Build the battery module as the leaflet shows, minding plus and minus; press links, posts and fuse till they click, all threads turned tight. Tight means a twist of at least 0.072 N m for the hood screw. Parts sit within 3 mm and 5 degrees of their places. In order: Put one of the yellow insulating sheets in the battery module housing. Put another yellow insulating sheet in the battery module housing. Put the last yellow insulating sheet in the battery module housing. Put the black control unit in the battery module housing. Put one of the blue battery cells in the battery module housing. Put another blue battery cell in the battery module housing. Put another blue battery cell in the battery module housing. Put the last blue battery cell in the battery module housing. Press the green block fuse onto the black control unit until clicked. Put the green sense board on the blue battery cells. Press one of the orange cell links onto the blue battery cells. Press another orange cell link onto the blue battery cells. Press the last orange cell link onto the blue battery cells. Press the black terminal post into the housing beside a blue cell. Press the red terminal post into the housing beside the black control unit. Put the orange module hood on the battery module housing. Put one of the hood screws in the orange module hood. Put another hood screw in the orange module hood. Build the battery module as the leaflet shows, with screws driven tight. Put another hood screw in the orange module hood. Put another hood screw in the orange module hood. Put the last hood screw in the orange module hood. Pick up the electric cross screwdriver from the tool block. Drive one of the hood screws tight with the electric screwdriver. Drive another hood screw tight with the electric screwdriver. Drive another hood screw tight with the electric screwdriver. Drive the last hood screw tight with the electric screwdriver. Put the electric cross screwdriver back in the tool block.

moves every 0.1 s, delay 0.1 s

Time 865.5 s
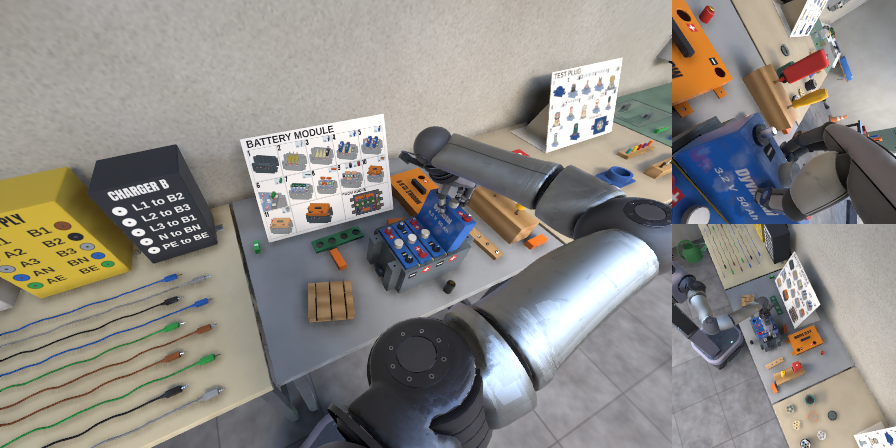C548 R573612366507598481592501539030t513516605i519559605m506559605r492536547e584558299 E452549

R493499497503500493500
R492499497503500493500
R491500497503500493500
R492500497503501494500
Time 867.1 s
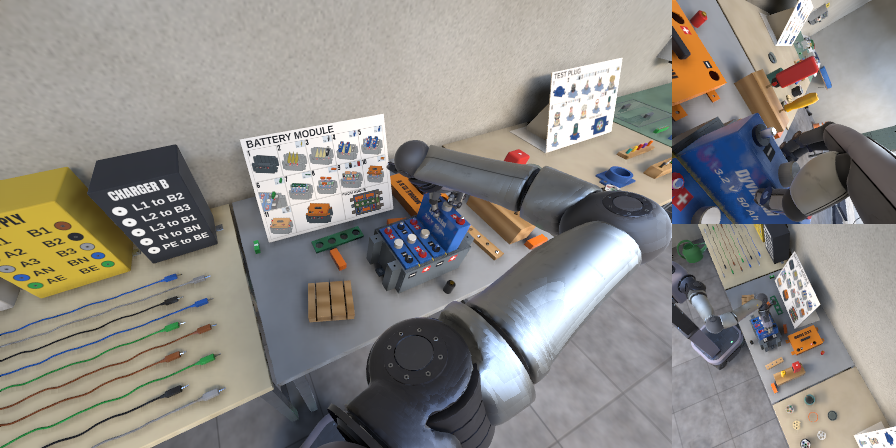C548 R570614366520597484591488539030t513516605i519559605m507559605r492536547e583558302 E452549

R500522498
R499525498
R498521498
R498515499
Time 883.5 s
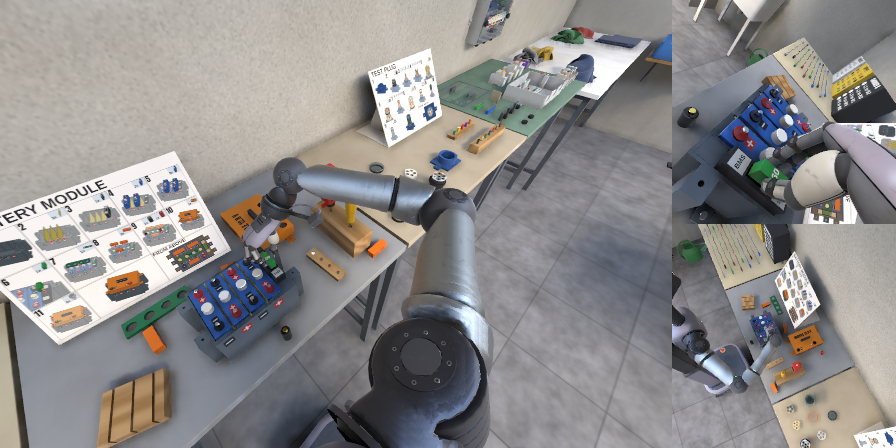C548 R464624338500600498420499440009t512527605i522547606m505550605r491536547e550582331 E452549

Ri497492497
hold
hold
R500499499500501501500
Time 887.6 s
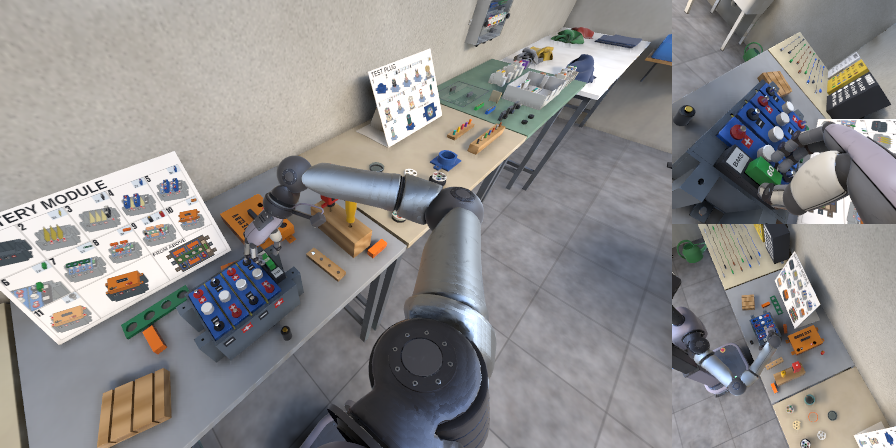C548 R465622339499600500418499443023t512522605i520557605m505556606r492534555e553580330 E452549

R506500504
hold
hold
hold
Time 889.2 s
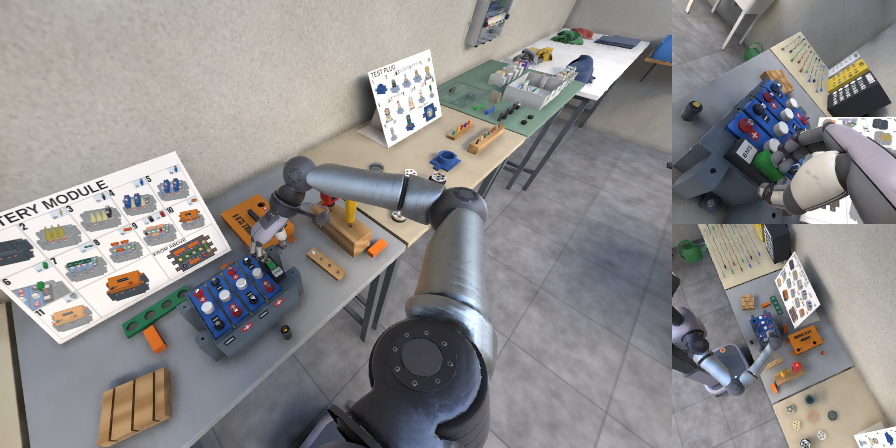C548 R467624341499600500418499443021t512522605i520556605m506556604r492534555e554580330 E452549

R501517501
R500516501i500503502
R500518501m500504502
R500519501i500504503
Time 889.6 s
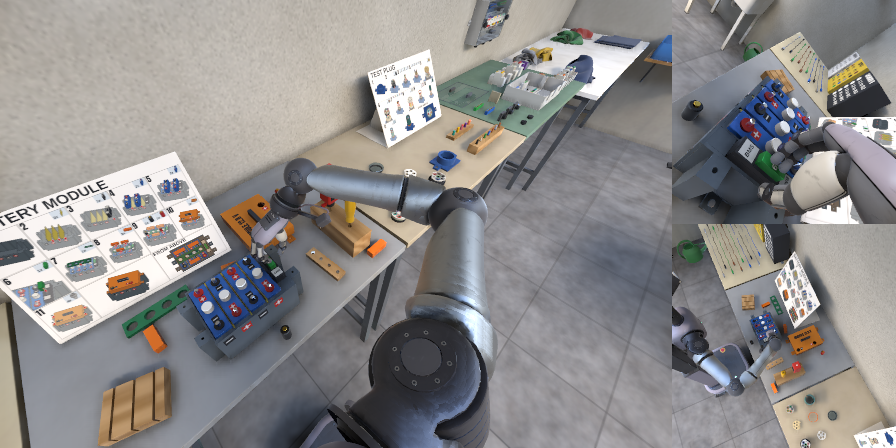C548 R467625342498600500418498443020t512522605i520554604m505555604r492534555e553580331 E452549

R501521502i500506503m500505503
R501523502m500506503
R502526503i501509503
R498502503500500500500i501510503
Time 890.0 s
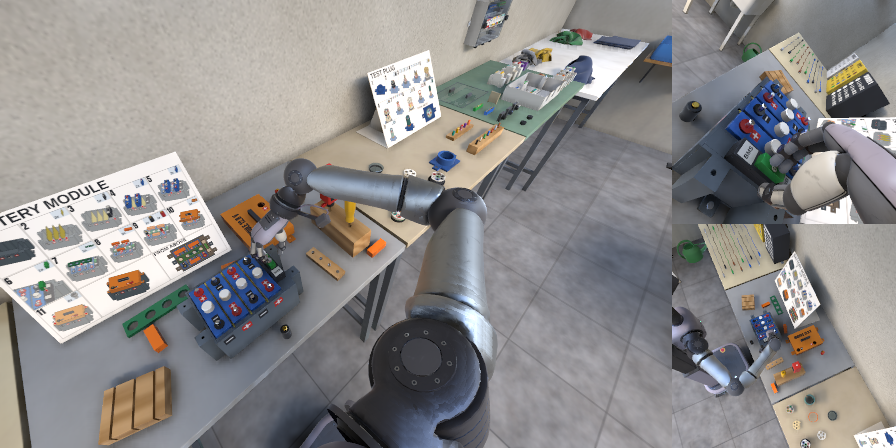C547 R466625342497600499418497443019t512522605i519552604m505555604r492534555e553580332 E452549

Ri501511503m500507503
R497503503i501511503m500507503
Ri501509502
R498504499501500499500i501507501m500503501
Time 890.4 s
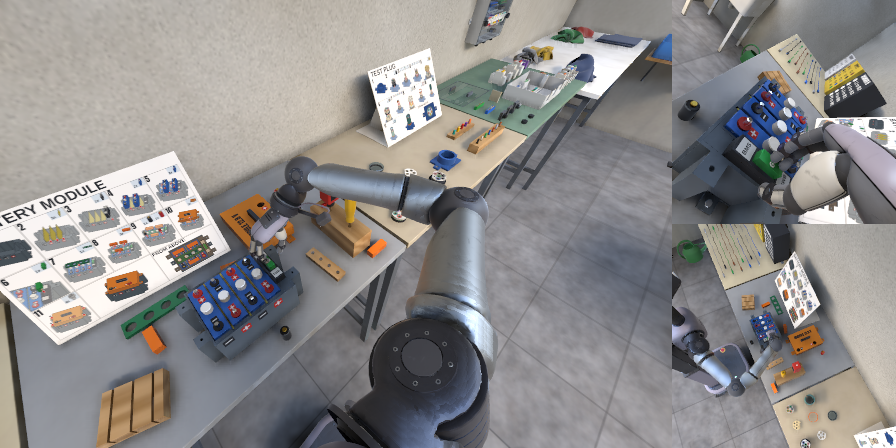C548 R467624341496600498418496443024t512522605i520557606m505559606r492534555e554580329 E452549

Ri501506500
R498504499i500500499m500502501
R499502499i499495498m500502501
R501499499501500497500i499494499
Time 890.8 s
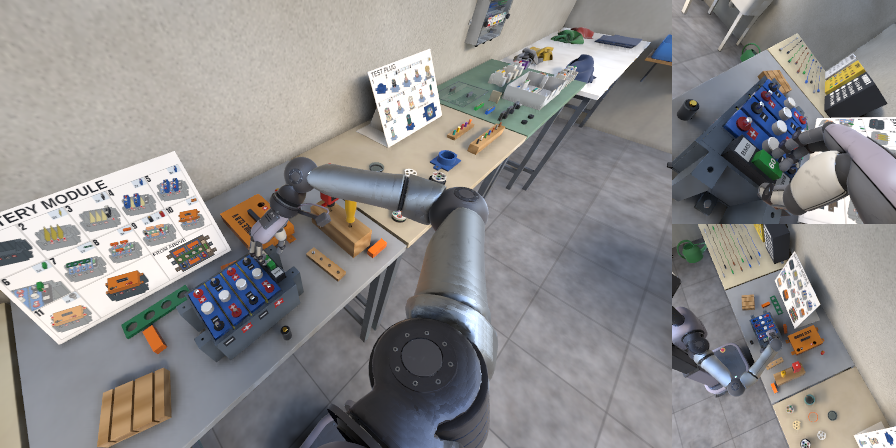C548 R466624341496600499418496443026t512522605i520562607m505558606r492534555e554580330 E452549

R502496498501500495500
hold
Rm501500500
Rm500498499
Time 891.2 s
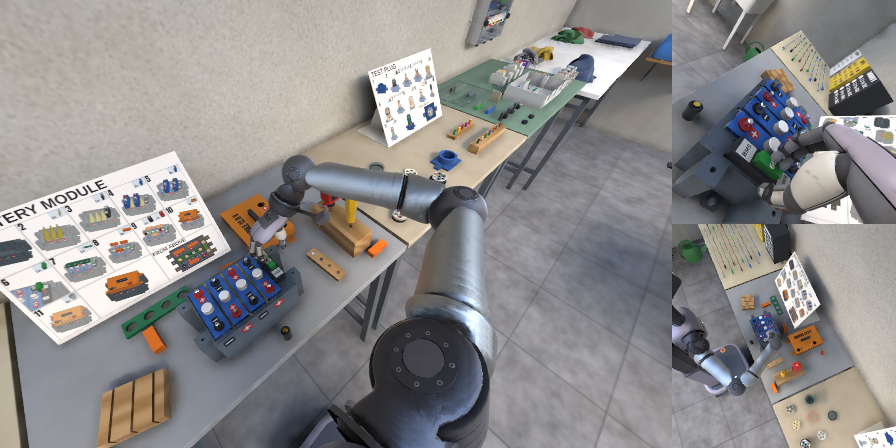C548 R467624341500600500418500443024t512522605i520557606m505560607r492534555e554579330 E452549

Rm500497499
hold
Ri500500499m500499499
R494490498500503500500t500499500
R486479496500507500500m500501500
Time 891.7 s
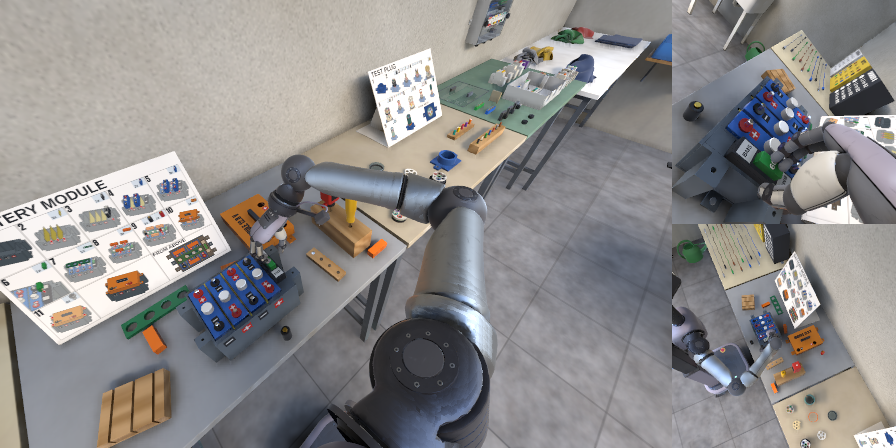C548 R467623341501600500418500443023t512522605i520557606m505557606r492534555e553579330 E452549

R467478491501517500500t500496500i500504500m500504500
R446489485501529499500t500499499i500502500m500502500
R429500481500538500500t500495500i500506500m500506500e458510512
R421507479500542500500t501499500i500501500m500501500e447512512
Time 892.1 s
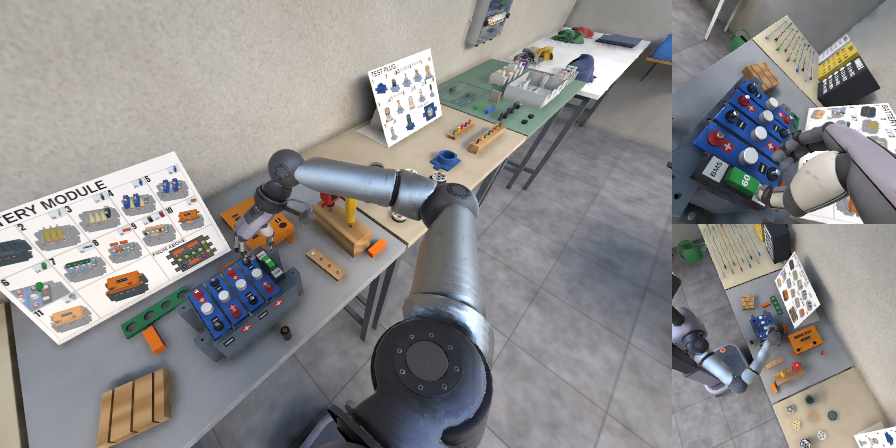C548 R461618339501600500412501453027t512520605i520559605m505559605r492534555e549579332 E452549

R419509479500544501500t500493500i500507500m500507500e437514509
R419510478501544501500t500498500i500501500m500501500
R419511479501545501500t500492500i500508500m500507500
R420512479501544501500t500498500i500501500m500501500e414509489
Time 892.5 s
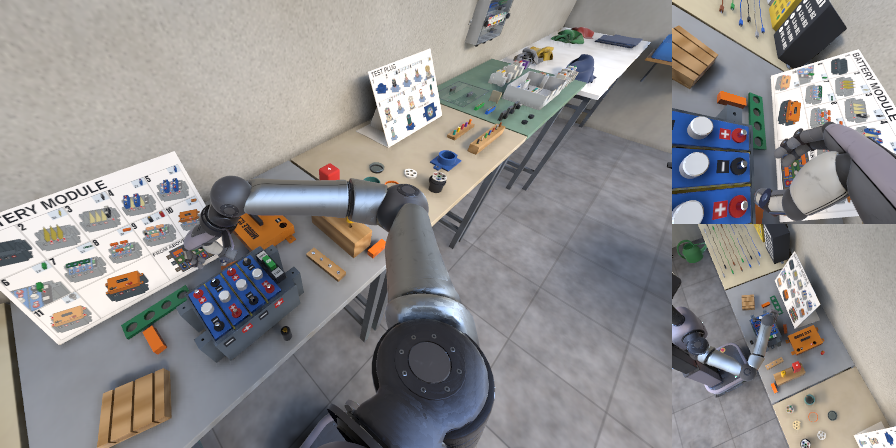C548 R436620333502600499400502499035t512516605i520564605m505564605r492534555e529583335 E452549

R422520480501543501500t500492500i500508500m500508500e413512479
R427530480502541501500t500499500i500501500m500501500e414516468
R439546483502535501500t500494500i500506500m500506500e427520463
R453558486502527501500e443525462
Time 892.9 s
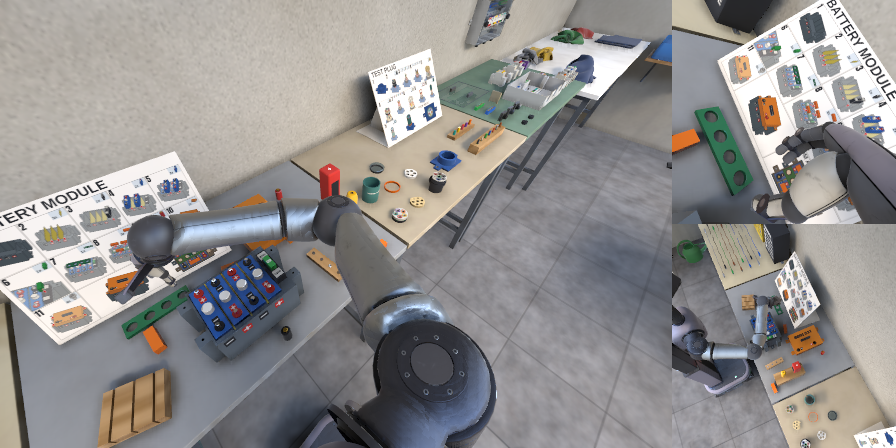C548 R406627326501600499415502553048t512509605i520570605m505570605r492534555e500587330 E452549

R470561491501517501500e463526468
R484555495501509501500e479524477
R495538498500504500500
R500521499
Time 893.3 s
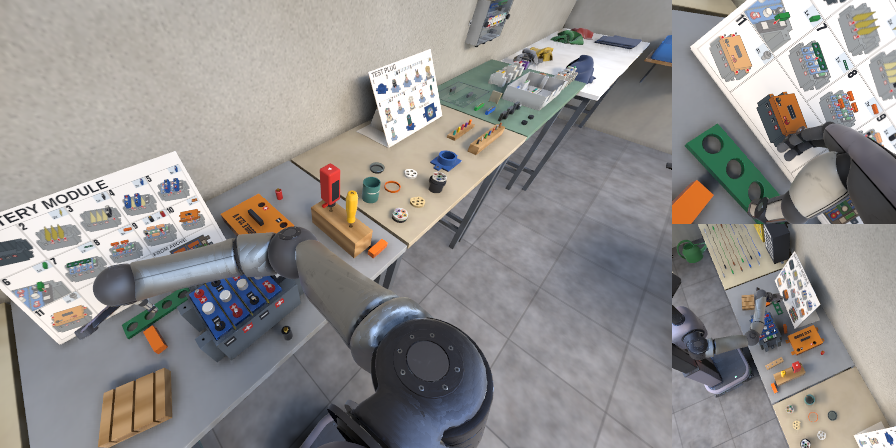C548 R394646323500600500431500572055t512506605i520573605m506573605r492534555e485594319 E452549

hold
hold
R500500499
hold
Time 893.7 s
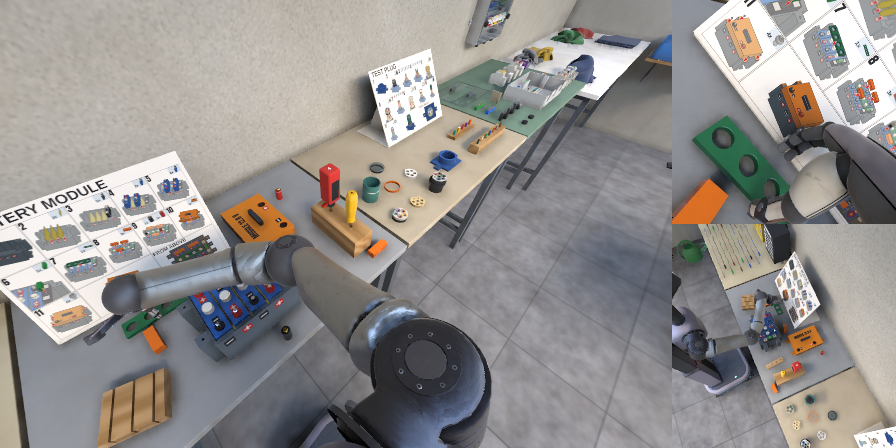C548 R393651323501600500431500573055t512506605i520573605m506573605r492534555e484596318 E452549

hold
R500506499
R500513499
R500517498501501500500
R500515498
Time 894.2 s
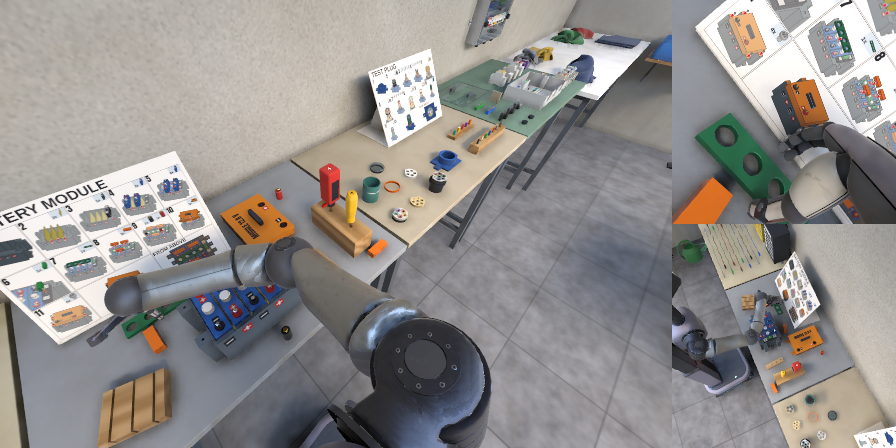C548 R393654323501600500431501573055t512506605i520573605m506573605r492534555e484597317 E452549

R500510499
R500505499500500501500
R500501499
Rt500504500i500495500m500496500
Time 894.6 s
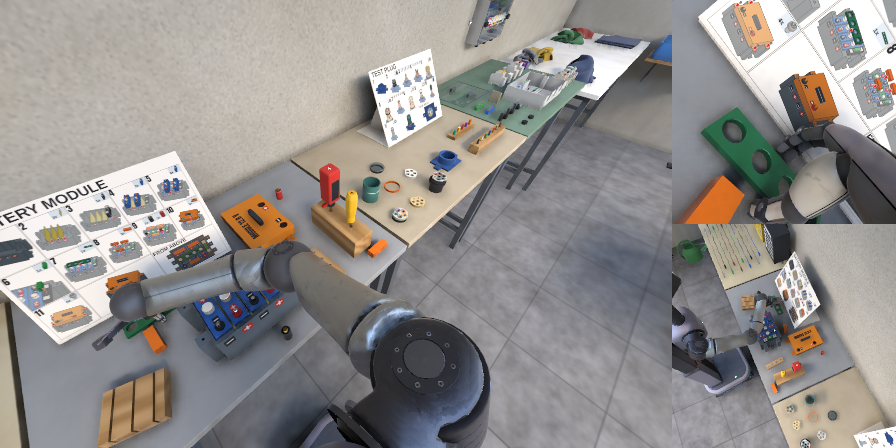C548 R393657323500600501432500573055t512506605i520573605m505573605r492534555e483599316 E452549

Rt500505500m500495500
Ri500495500
Rt501504500i500495500m500495500
Rt501504500i500495500m500495500
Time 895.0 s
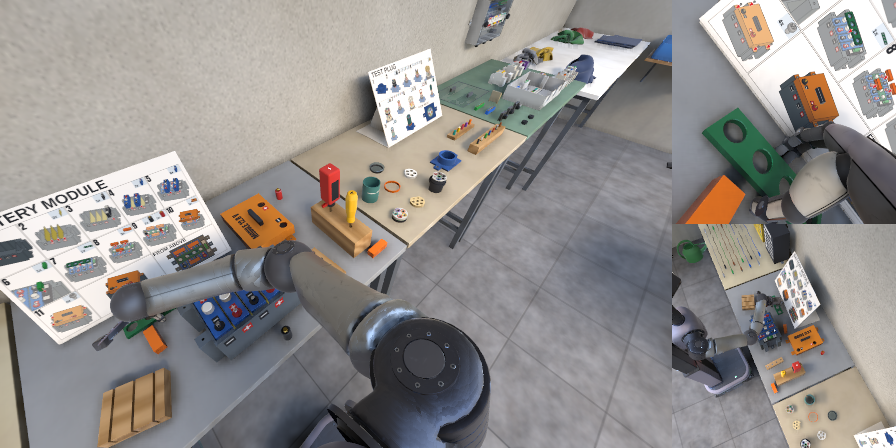C548 R393657322500600500432499573048t512508605i520568605m505569605r492534555e483599316 E452549

Rt501504500i500495500m500495500
Rt500505500i500495500m500495500
Ri500495500m500495500
Rt501500500i500498500m500495500
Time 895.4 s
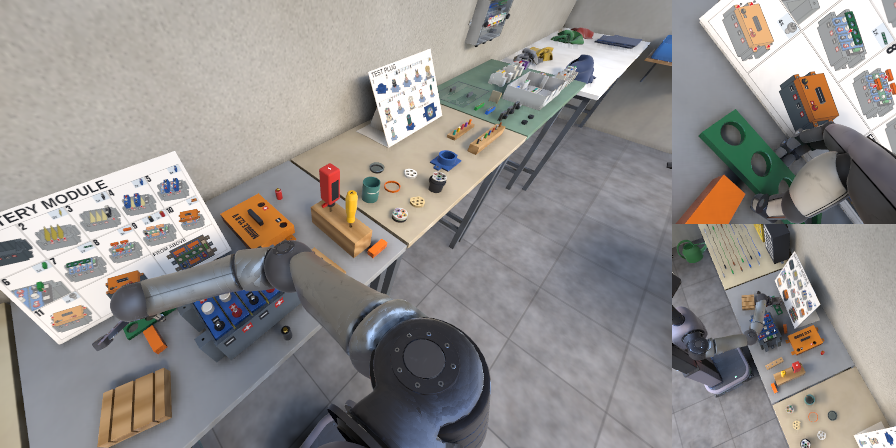C548 R393657322500600500432500573040t512510605i520563605m505563605r492534555e483599316 E452549

Rt500502500m500499500
Rt501507499i500498499m500499499r500500499
Rt501512499i500496499m500497499r500500497
Rt501514498i500495499m500496499
Ri499494499m500495499
Rm500494499r500500498
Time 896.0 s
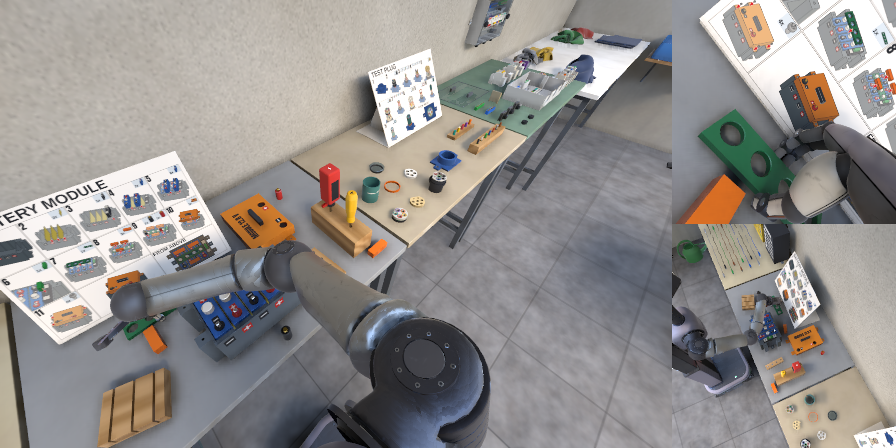C548 R393657322500600500432500573038t513511604i520562605m505562605r492534553e483599316 E452549

Rr500500498
Rr500500498
hold
Rr500500498
R501492500
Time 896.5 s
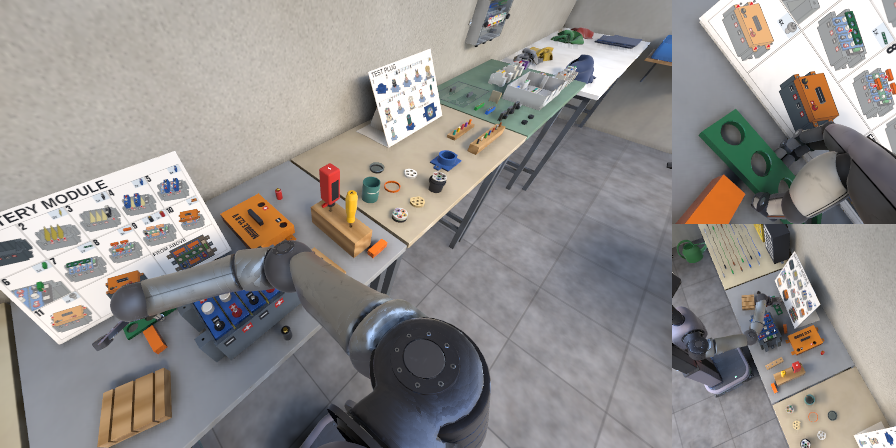C548 R393657323500600500432500573038t513512604i520562605m506562605r492534550e483599316 E452549

R501477500e502494505
R505456500t500512499r500501498
R513439499
R525430498e521473525
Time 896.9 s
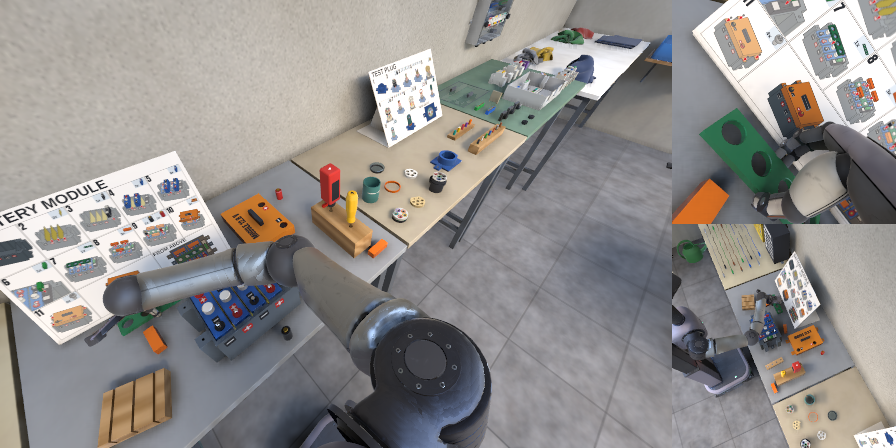C548 R393651323500600500432500573038t513512604i520562605m506562605r492534549e484597318 E452549

R539432498e531475528
R552440499r500501499e542479529
R564452500e553482529
R573465500e561486526
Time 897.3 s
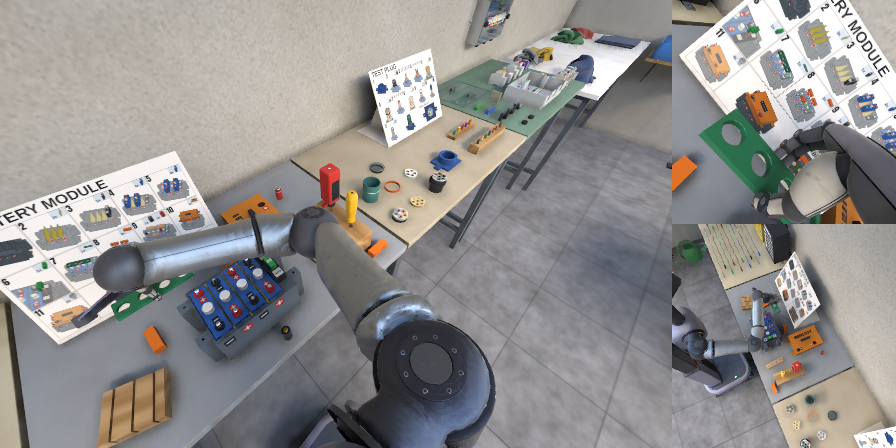C548 R407627323499600500432499573038t512512605i520562605m506562605r492535547e494588327 E452549

R579476499500500499500e567491521
R580486499e570492515
R579494499e572494508
R565506498
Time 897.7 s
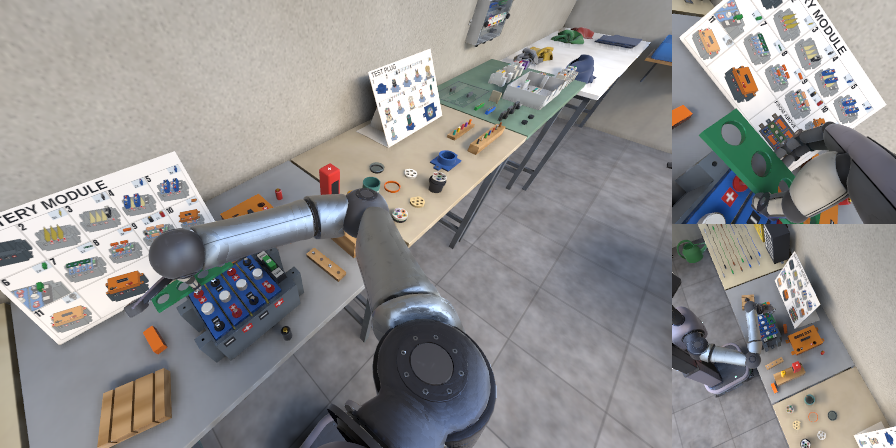C548 R432619323499600501432499573038t512512605i520562605m506562605r492536547e515585334 E452549

R544518498
R522522498500499499500
R508517499
R502508499
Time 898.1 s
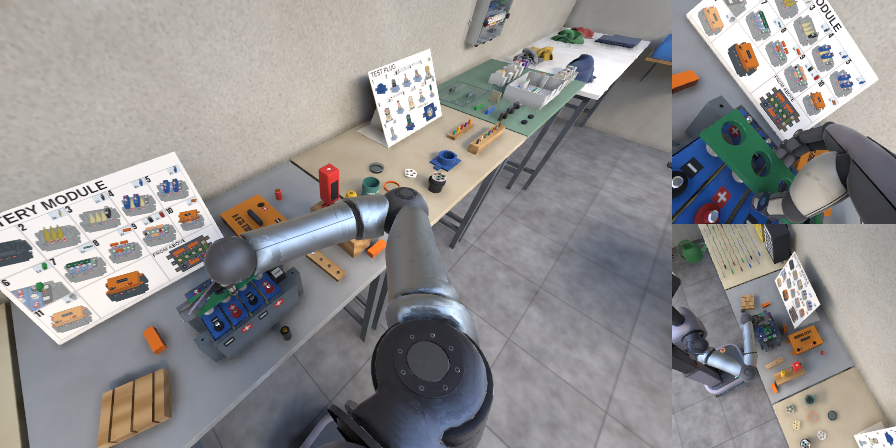C548 R446623323499600501432499573038t512512605i520562605m506562605r492536547e532584335 E452549

hold
hold
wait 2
R499500498500501499500
R498502498500502498500
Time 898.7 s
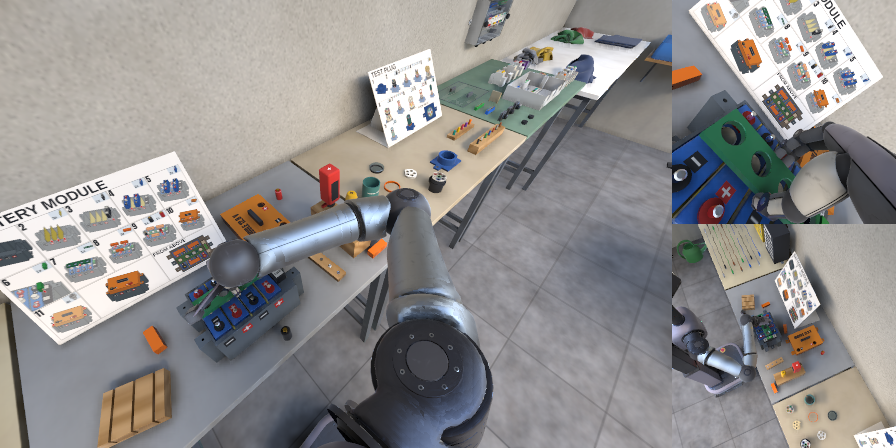C548 R447625323500600501431500573038t512512605i520562605m506562605r492536547e533585335 E452549

R498504498
R499505498
R500506498
R500506498
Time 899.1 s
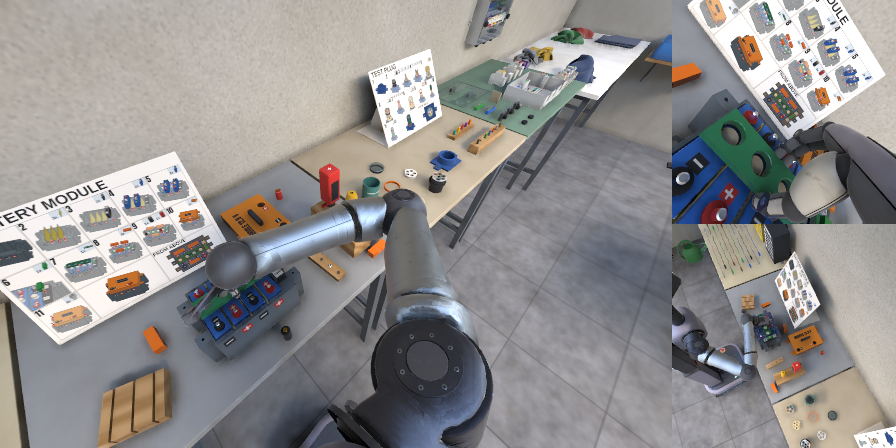C548 R446627322502600500433501574038t512512605i520562605m506562605r492536547e532585335 E452549

R500506499
R499506499
R500506499
R500505499
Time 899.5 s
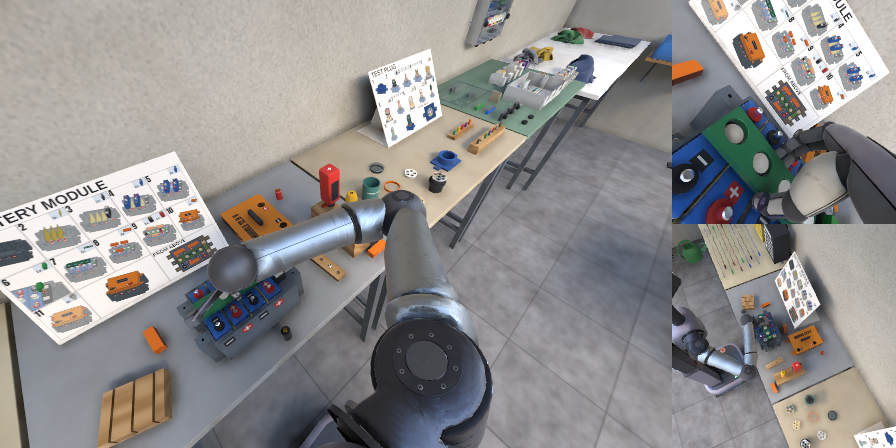C548 R446629322502600500433501574038t512512605i520562605m506562605r492536547e532586335 E452549

R500503499
hold
hold
hold
